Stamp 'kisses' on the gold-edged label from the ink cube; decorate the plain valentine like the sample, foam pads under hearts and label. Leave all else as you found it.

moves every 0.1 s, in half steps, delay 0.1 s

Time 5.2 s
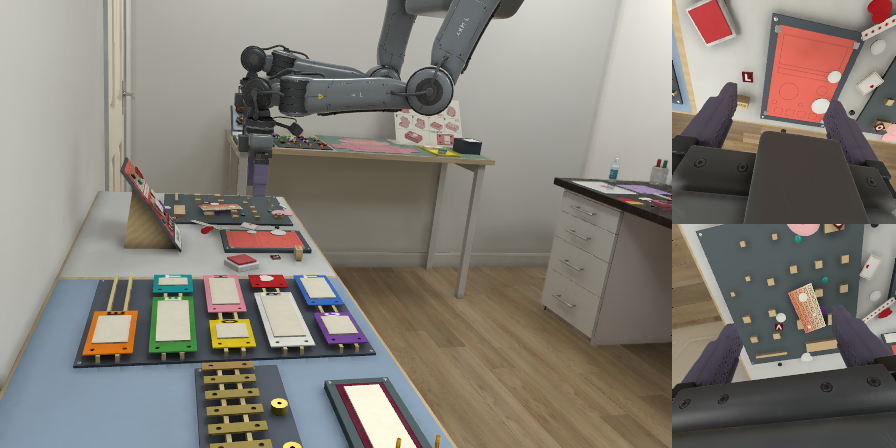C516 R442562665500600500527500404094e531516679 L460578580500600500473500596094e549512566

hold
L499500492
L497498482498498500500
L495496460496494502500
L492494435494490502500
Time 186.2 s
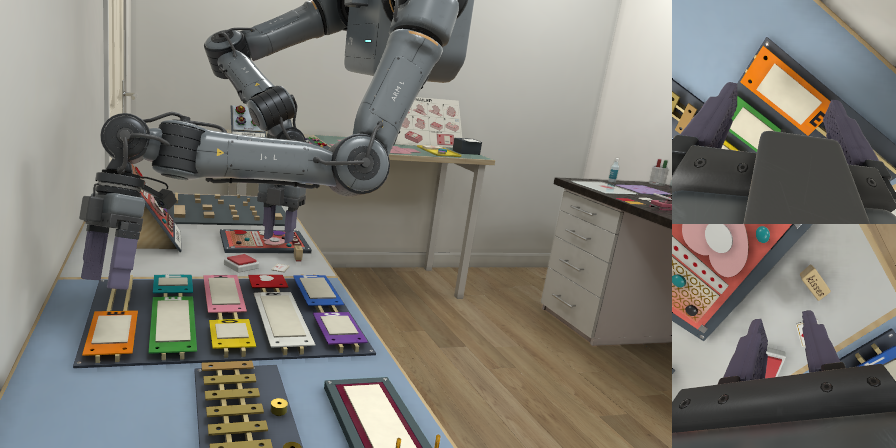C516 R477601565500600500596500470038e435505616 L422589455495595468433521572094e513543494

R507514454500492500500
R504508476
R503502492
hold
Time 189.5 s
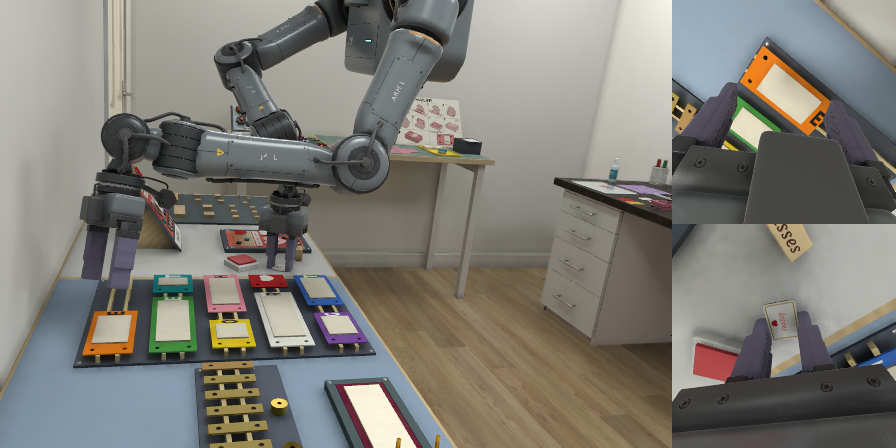C516 R480613551499600495598500478030e442511609 L422589455495595468433521572094e513543494

R498504502508500499500
R498504502512500499500
R500504500512500497500
R500504502508500499490
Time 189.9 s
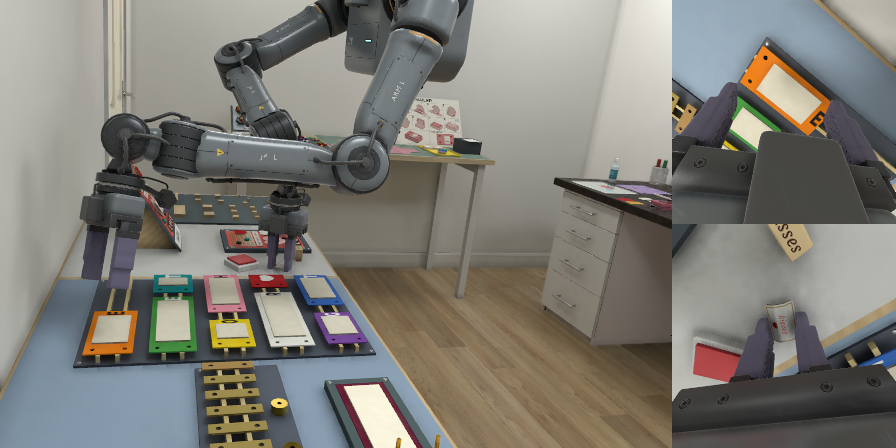C516 R480613551499600496598500479025e442511608 L422589455495595468433521572094e513543494

hold
hold
hold
R500500500
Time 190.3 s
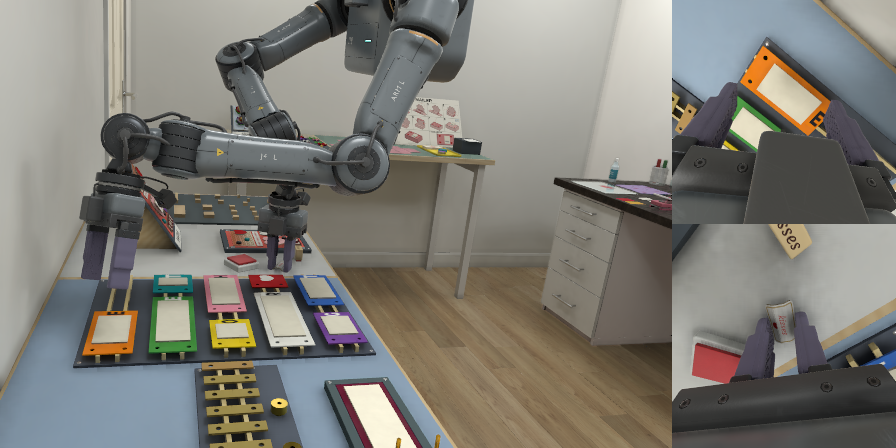C516 R480613551500600500598500478025e443511606 L422589455495595468433521572094e513543494

R500500500500500500508
hold
hold
hold
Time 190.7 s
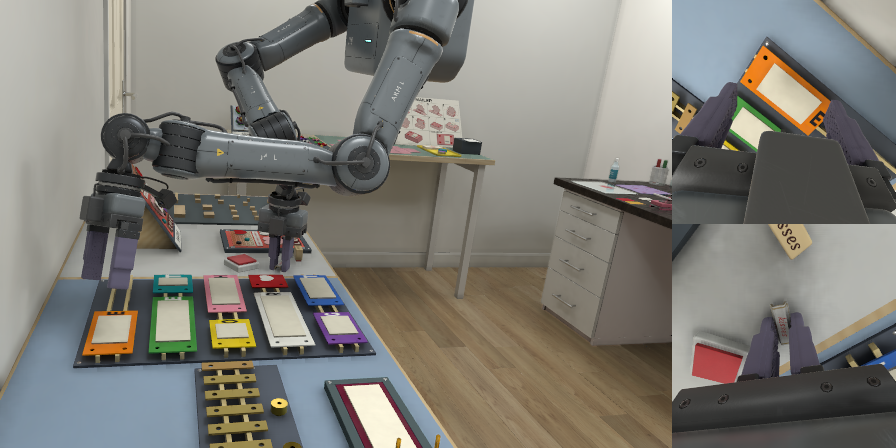C516 R480613551500600500598500478017e443511606 L422589455495595468433521572094e513543494

R500490500
R500478500
R498468502500494500500
R498462506500484500500
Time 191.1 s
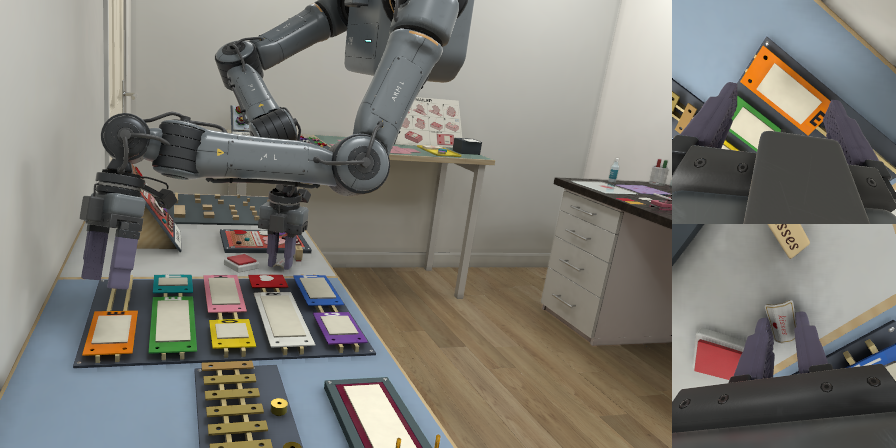C516 R480611551500600500598500478026e443510606 L422589455495595468433521572094e513543494

R497458512500472500500
R497458516500458500500
R497474520500444500500
R494492524500436500500e484470503
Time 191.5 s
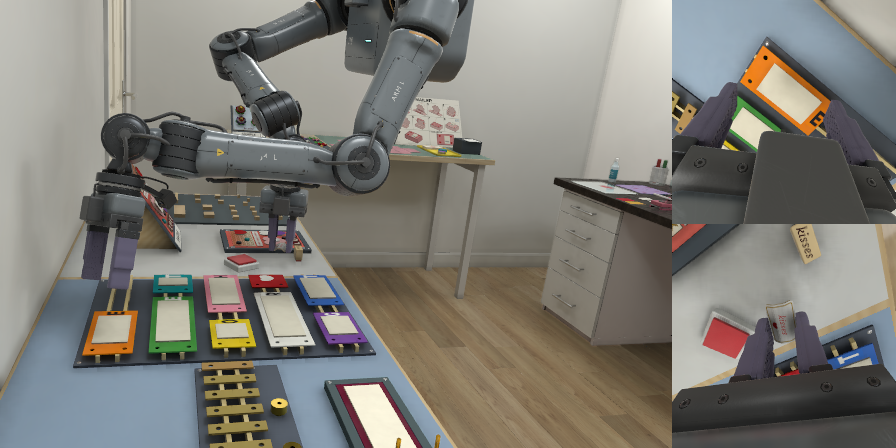C516 R479602553500600500600500500025e438504607 L422589455495595468433521572094e513543494

R494500526500434500500e486470501
R494500526502432500500
R494500526502432500500
R496500526500432500500
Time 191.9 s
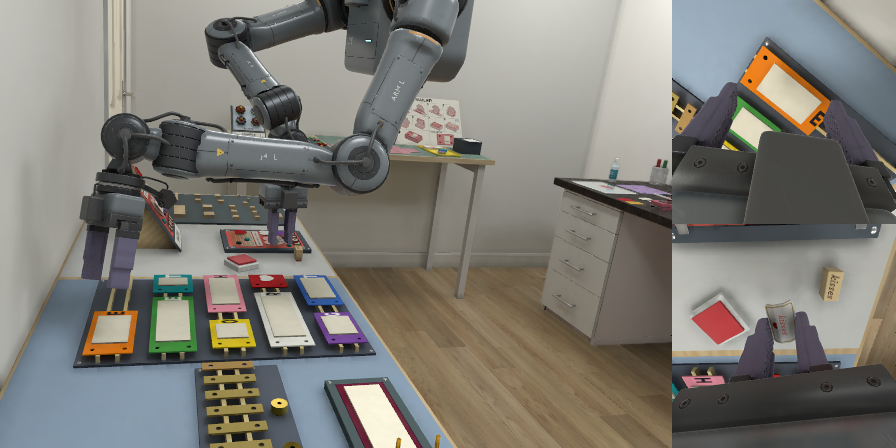C516 R478601558500600500587500549025e435498608 L422589455495595468433521572094e513543494

R496502526500432500500
R494502526500432500500e490470499
R494500526500432500500
R494498526500432500500
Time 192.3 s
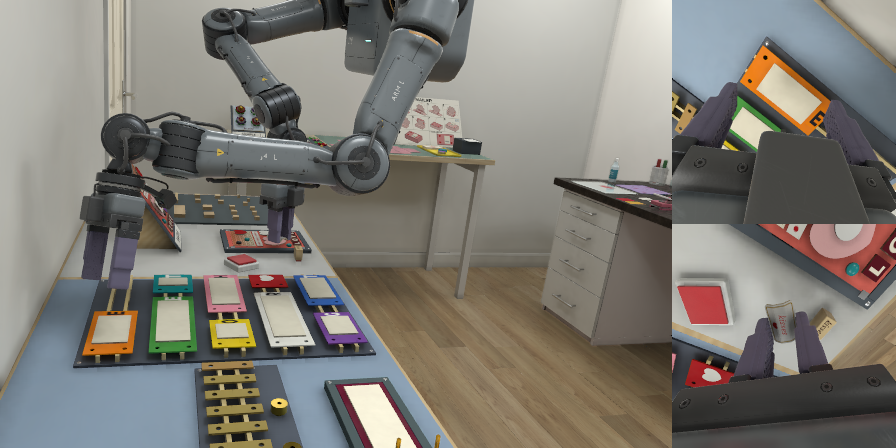C516 R477601564500600500551500586025e433492609 L423589455495595468433521572094e513543494

R496500524500432498500
R494500524500432500500
R494500526500432500500e491492515
R496500526500432500500e491496517
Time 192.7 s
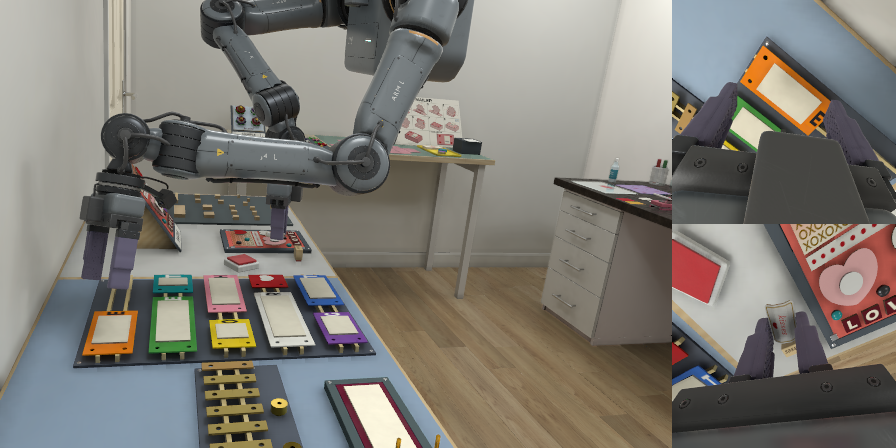C516 R476601569500600500508500600025e431487609 L422589455495595468433521572094e513543494

R496500528500432500500e491498519
R494500526500432500500e490504525
R494500526500434500500e492512532
R494500526500432500500e492508530
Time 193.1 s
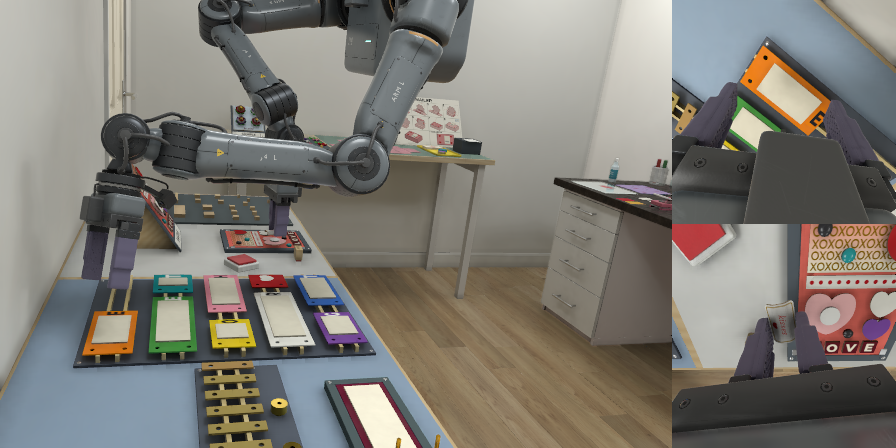C516 R475601576500600500451500587025e429487614 L423589455495595468433521572094e513543494

R494500526500432500500e492508532
R494500526500432500500e494514536
R494500526500432500500e494510532
R496500526500432500500e494508532
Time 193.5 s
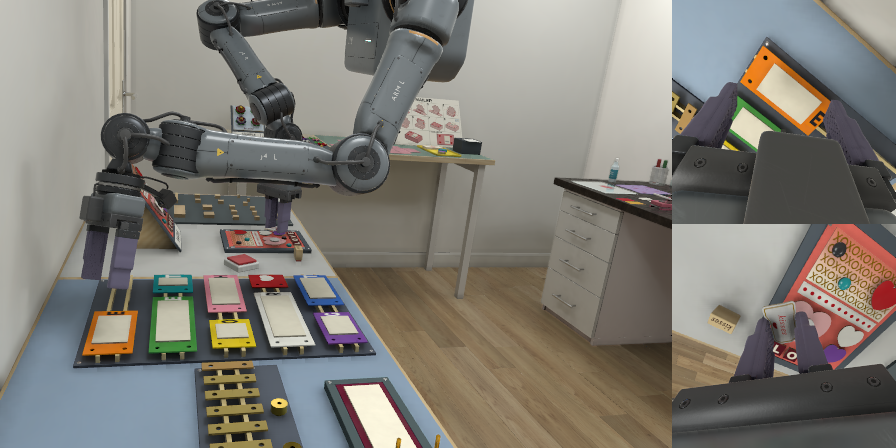C516 R473601581500600500414500551025e427489621 L422589455495595468433521572094e513543494

R494500524500432500500e494506530
R494500524500434500500e494504530
R495502522500440500500e496508530
R497508518500450500500e500518532
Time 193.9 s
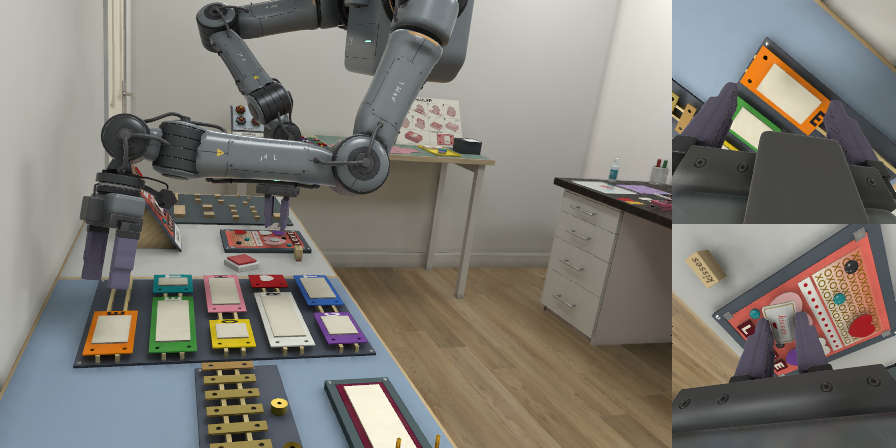C516 R472601587500600500400500502025e425490628 L423589455495595468433521572094e513543494

R497520512500466500500e504528528
R499530508500480500500e507528516
R500530504e505522508
R500524502500498500500
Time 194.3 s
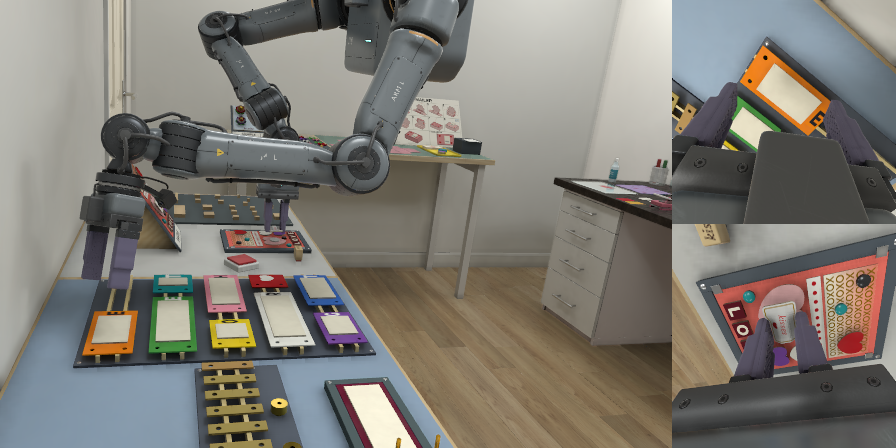C516 R472604590500600500403500475025e426495634 L422589455495595468433521572094e513543494

R500516500e506516506
R500510498e505516510
Re504510506
hold
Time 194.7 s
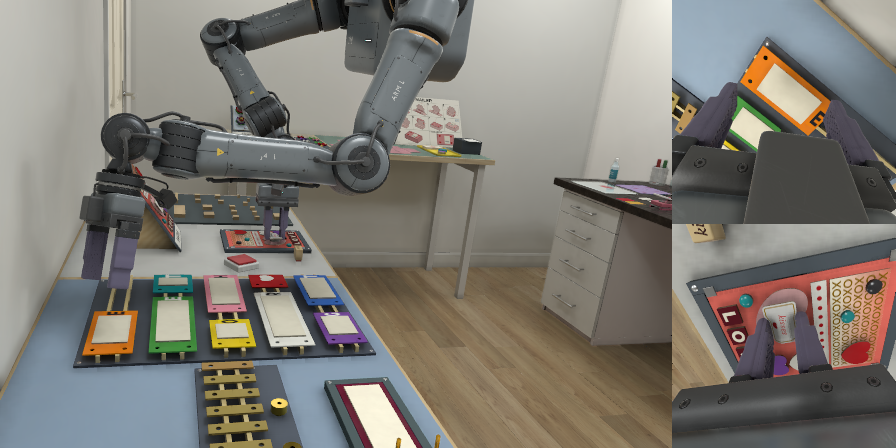C516 R472608590500600500404500473025e427499635 L422589455495595468433521572094e513543494

hold
R500500500500500500509
hold
hold
hold
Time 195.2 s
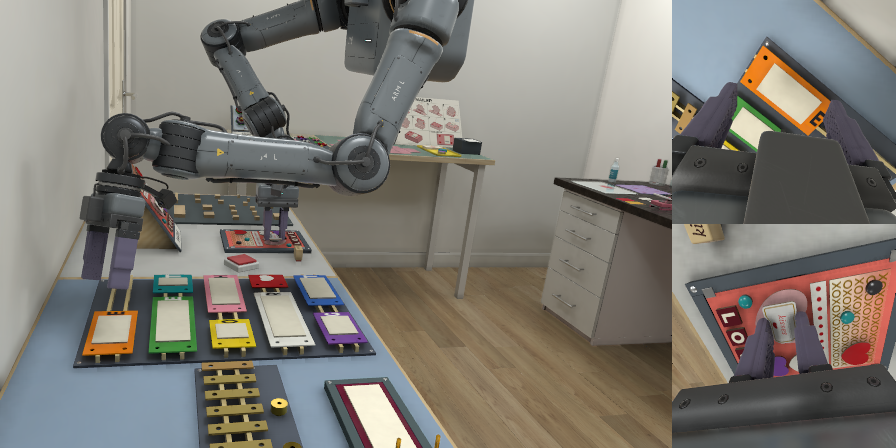C516 R472609590500600500404500473025e427499635 L422589455495595468433521572094e513543494

hold
hold
R500494500
R500484500
